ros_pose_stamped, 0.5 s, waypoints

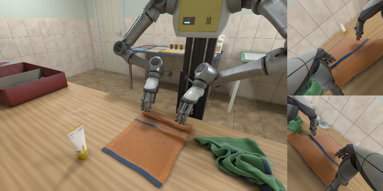R 435 -115 67, 14 3 -99, 98 16 14, 104, tips 9 -6 134, 25 114 134, 7 117 135, -11 117 130. L 447 70 68, 14 -2 -99, -97 18 -14, 104, tips 9 10 133, 25 -111 135, 6 -113 136, -11 -113 131. Base. Camera 1045 192 473, -77 -45 -45, -50 86 -1
right_pose: {position: {x: 0.4352, y: -0.1146, z: 0.0674}, orientation: {x: 0.646, y: 0.760, z: 0.055, w: 0.045}}
right_gripper: {position: 0.1037}
right_thumb: {thumb_x: 0.0093, thumb_y: -0.0058, thumb_z: 0.1342}
right_index: {index_x: 0.0251, index_y: 0.1142, index_z: 0.1342}
right_middle: {middle_x: 0.0066, middle_y: 0.1166, middle_z: 0.1352}
right_ring: {ring_x: -0.0115, ring_y: 0.1171, ring_z: 0.1305}
left_pose: {position: {x: 0.4472, y: 0.0701, z: 0.0677}, orientation: {x: -0.637, y: 0.768, z: -0.054, w: 0.046}}
left_gripper: {position: 0.1037}
left_thumb: {thumb_x: 0.0088, thumb_y: 0.0098, thumb_z: 0.1331}
left_index: {index_x: 0.0250, index_y: -0.1107, index_z: 0.1354}
left_middle: {middle_x: 0.0062, middle_y: -0.1128, middle_z: 0.1356}
left_ring: {ring_x: -0.0111, ring_y: -0.1132, ring_z: 0.1314}
base: {forward: 0.0000, left: 0.0000, turn_left: 0.000}

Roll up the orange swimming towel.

right_pose: {position: {x: 0.4352, y: -0.1151, z: 0.0676}, orientation: {x: 0.652, y: 0.755, z: 0.054, w: 0.045}}
right_gripper: {position: 0.0863}
right_thumb: {thumb_x: 0.0111, thumb_y: 0.0027, thumb_z: 0.1338}
right_index: {index_x: 0.0249, index_y: 0.1021, index_z: 0.1358}
right_middle: {middle_x: 0.0065, middle_y: 0.1022, middle_z: 0.1352}
right_ring: {ring_x: -0.0111, ring_y: 0.1028, ring_z: 0.1316}
left_pose: {position: {x: 0.4471, y: 0.0703, z: 0.0675}, orientation: {x: -0.639, y: 0.766, z: -0.056, w: 0.047}}
left_gripper: {position: 0.0866}
left_thumb: {thumb_x: 0.0110, thumb_y: -0.0024, thumb_z: 0.1341}
left_index: {index_x: 0.0247, index_y: -0.1019, index_z: 0.1356}
left_middle: {middle_x: 0.0061, middle_y: -0.1025, middle_z: 0.1356}
left_ring: {ring_x: -0.0111, ring_y: -0.1028, ring_z: 0.1314}
